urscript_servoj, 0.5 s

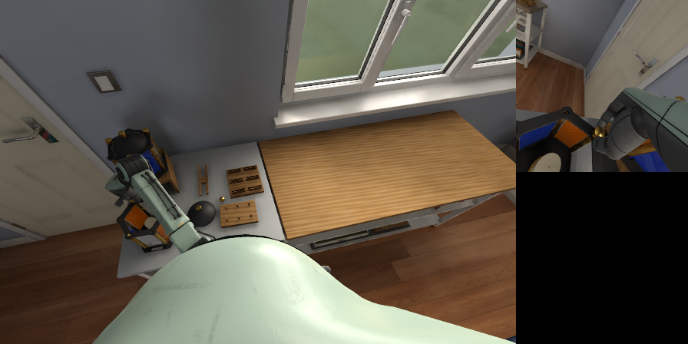R joints -33 25 88 18 -80 -28, 572 406 930, 0 0 -100, 46 89 0, 8, tips 17 37 149, 23 75 151, 8 53 85, -13 50 75. Torso joints 698. Base. Camera 101 -13 1667, 56 -10 -82, -18 -98 0
servoj([-0.5675, 0.4378, 1.5381, 0.3093, -1.4035, -0.4837])
rq_move(237)
set_thumb([0.017, 0.037, 0.149])
set_index([0.023, 0.075, 0.151])
set_middle([0.008, 0.053, 0.085])
set_ring([-0.013, 0.050, 0.075])
set_torso([0.698])
set_base([0.000, 0.000, 0.0000])

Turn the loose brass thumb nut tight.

servoj([-0.5683, 0.4379, 1.5386, 0.3085, -1.4046, -0.4823])
rq_move(222)
set_thumb([0.011, 0.033, 0.149])
set_index([0.029, 0.079, 0.151])
set_base([0.000, 0.000, 0.0002])
